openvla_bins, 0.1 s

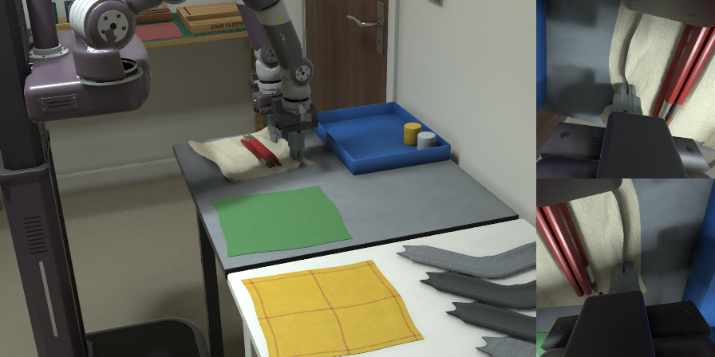R 69 -61 1855, 2 87 49, 92 -21 34, 2. L 21 -109 1958, 8 92 38, -92 22 -34, 2. Base. Camera 766, -5 -90 -43

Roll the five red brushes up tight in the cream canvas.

127 126 127 129 129 126 6 128 126 127 128 129 127 1 128 128 128
